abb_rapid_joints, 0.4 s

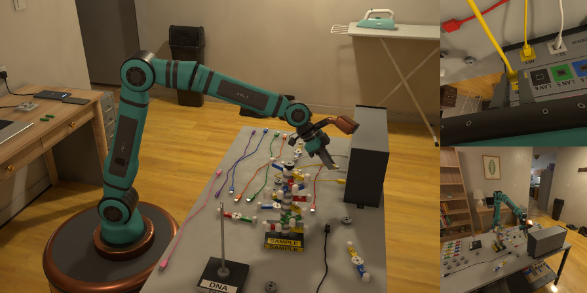R joints -12 11 98 -15 35 24, 876 135 131, 60 -3 -80, 4 100 -1, 15. Base. Camera 917 -1151 897, -29 82 -49, 95 32 -2
MoveAbsJ [-11.8,11.3,98.2,-15.4,35.2,23.8], vmax, fine, tool0;
g_MoveTo 14.7;
Set_base [0.0,0.0,0.0];

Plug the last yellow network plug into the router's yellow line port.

MoveAbsJ [-11.2,12.8,97.7,-12.4,32.6,19.2], vmax, fine, tool0;
g_MoveTo 0.0;
Set_base [-0.1,0.0,0.0];
